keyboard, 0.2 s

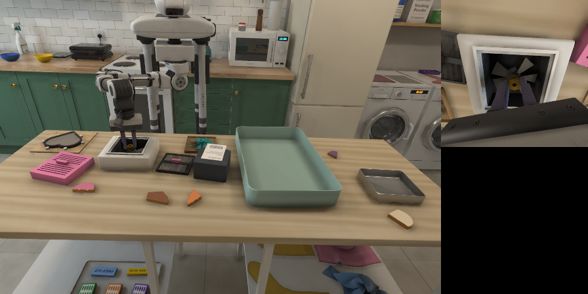R -338 502 875, -1 100 0, -96 -1 -28, 24. Base. Camera 567, 2 50 87, 100 -3 0

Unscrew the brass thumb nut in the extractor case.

> z10
